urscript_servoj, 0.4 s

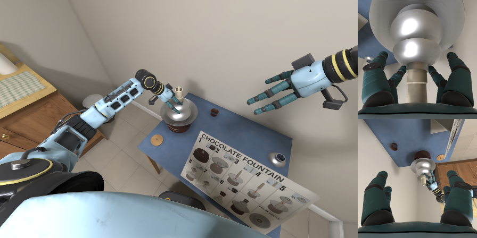R joints 75 60 -47 115 99 -88 -96, 465 -167 1209, 27 46 -84, -87 50 0, 112, tips 18 -66 131, 19 66 131, -19 66 131, -19 -66 131. L joints 42 42 -41 96 66 -70 -106, 574 159 990, 37 -43 -82, 77 64 1, 112, tips 18 66 131, 19 -66 131, -19 -31 136, -19 31 136. Torso joints 773. Base. Camera 125 19 1464, 57 15 -80, 26 -97 0
servoj([1.3108, 1.0453, -0.8191, 2.0051, 1.7301, -1.5374, -1.6678]) # right
rq_move(0) # right
set_thumb([0.018, -0.066, 0.131]) # right
set_index([0.019, 0.066, 0.131]) # right
set_middle([-0.019, 0.066, 0.131]) # right
set_ring([-0.019, -0.066, 0.131]) # right
servoj([0.7394, 0.7393, -0.7240, 1.6791, 1.1525, -1.2159, -1.8420]) # left
rq_move(0) # left
set_thumb([0.018, 0.066, 0.131]) # left
set_index([0.019, -0.066, 0.131]) # left
set_middle([-0.019, -0.031, 0.136]) # left
set_ring([-0.019, 0.031, 0.136]) # left
set_torso([0.773])
set_base([0.000, 0.000, 0.0000])

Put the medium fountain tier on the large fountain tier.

servoj([1.3109, 1.0441, -0.8198, 2.0031, 1.7294, -1.5376, -1.6687]) # right
servoj([0.7346, 0.7365, -0.7273, 1.6741, 1.1469, -1.2077, -1.8448]) # left
set_middle([-0.019, -0.034, 0.135]) # left
set_ring([-0.019, 0.034, 0.135]) # left
set_base([0.000, 0.000, -0.0002])
